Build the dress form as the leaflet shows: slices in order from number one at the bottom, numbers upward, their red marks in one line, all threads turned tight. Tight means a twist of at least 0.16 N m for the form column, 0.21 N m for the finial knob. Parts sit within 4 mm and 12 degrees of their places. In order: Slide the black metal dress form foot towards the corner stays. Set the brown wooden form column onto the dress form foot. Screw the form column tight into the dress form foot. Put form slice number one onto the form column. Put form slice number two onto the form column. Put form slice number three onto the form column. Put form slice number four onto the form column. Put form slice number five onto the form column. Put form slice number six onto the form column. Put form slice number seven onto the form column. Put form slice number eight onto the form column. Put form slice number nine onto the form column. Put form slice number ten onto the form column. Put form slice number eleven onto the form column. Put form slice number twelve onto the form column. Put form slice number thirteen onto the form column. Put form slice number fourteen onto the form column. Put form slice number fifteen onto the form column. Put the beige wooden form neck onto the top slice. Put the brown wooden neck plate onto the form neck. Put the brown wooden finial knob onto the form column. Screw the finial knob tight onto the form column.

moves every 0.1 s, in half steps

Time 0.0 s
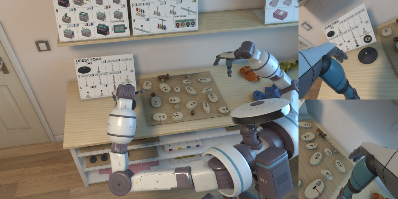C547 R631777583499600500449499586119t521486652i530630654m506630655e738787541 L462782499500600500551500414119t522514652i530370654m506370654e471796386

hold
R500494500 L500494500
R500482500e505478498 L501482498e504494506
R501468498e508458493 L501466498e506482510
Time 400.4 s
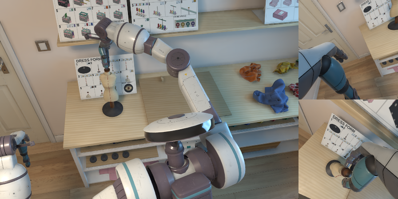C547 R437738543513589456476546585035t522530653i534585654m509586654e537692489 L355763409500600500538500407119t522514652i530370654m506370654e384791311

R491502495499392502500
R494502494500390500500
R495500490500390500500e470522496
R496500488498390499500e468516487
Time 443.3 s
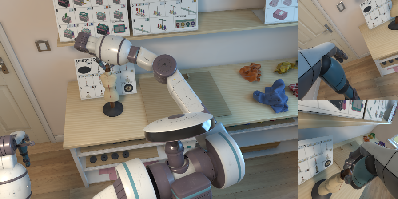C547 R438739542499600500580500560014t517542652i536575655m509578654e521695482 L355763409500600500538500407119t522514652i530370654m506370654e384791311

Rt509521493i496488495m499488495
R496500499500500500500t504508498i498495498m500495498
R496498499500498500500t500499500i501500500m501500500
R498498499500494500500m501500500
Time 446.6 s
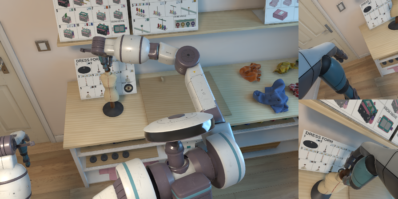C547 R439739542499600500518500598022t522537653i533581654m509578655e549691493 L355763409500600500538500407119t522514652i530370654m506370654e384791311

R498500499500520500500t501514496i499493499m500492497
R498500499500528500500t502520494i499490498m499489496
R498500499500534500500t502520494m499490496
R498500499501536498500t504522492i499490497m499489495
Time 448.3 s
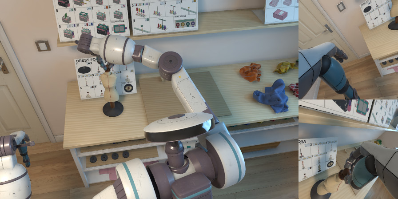C547 R439739541500600500571500571014t518541652i534579654m509572653e528693485 L355763409500600500538500407119t522514652i530370654m506370654e385791311

hold
Rt500499500i500501500m500501500
Rm500501500
Rt501497500i500503500m500503500
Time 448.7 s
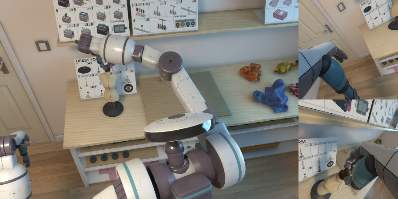C547 R439739541500600500571500571018t517539652i534581654m509574653e528693485 L355763409500600500538500407119t522514652i530370654m506370654e385791311

Rt502492500i500507500m501510500
Rt503488501i500511500m501517501
Rt503487501i500512500m500520501
Rt502488501i500511500
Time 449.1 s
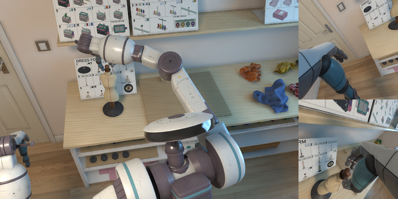C547 R439739541500600500571500571047t520526653i534594654m509594654e528693485 L355763409500600500538500407119t522514652i530370654m506370654e385791311

Rt501489500i500511500m500509500
Rt501489500i500511500m500507500
Rt501491500m500506500
Ri500503500
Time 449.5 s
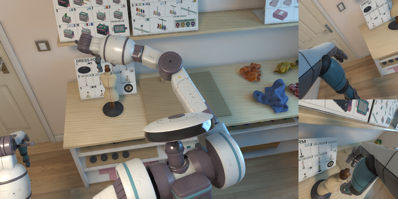C547 R439739541500600500571500571070t521514653i534606654m509602654e528693485 L355763409500600500538500407119t522514652i530370654m506370654e385791311

Rt500498500i500499500
Ri500498500
Ri500497500
R500496500i500498500
R500474500
R501446498
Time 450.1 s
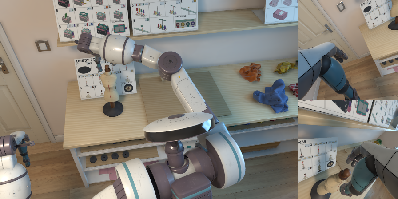C547 R439737541500600500571500571070t521513653i534603654m509603654e528692485 L355763409500600500538500407119t522514652i530370654m506370654e385791311

R510426484
R518422464e522450486
R536438436e551428488
R549460411e574418487
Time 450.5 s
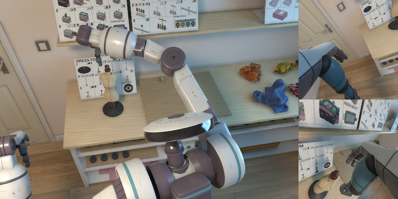C547 R442723534500600501571500571070t521513653i534603654m509603654e533682482 L355763409500600500538500407119t522514652i530370654m506370654e385791311

R558474397e580420487
R558476397e573438491
R549480411e559460494
R536486430e542474495
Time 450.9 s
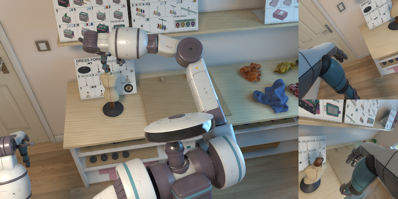C547 R454718513499600502570499571070t521513653i534603654m509603654e548668480 L356763409500600500538500407119t522514652i530370654m506370654e385791311

R519492462e522486497
R506496487496500499500e507494498
hold
hold
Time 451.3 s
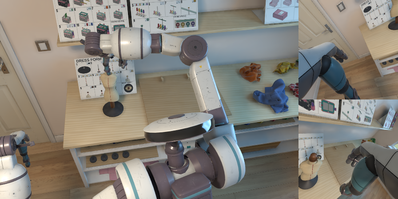C547 R457717508499600500570500571070t521513653i534603654m509603654e551666479 L355763409500600500538500407119t522514652i530370654m506370654e384791311

hold
hold
hold
R498500499
hold
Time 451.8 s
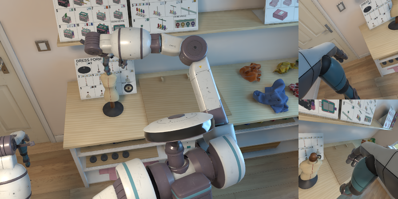C547 R457717508500600500570500571070t521513653i534603654m509603654e551666479 L355763409500600500538500407119t522514652i530370654m506370654e384791311

hold
hold
hold
hold
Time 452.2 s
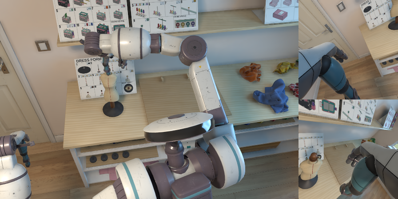C547 R456717508500600500570500571070t521513653i534603654m509603654e551666479 L355763409500600500538500407119t522514652i530370654m506370654e384791311

hold
hold
hold
hold
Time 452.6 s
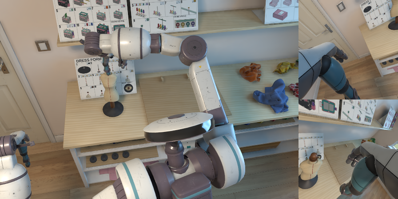C547 R456717508500600500570500571070t521513653i534603654m509603654e551666479 L355763409500600500538500407119t522514652i530370654m506370654e384791311

done
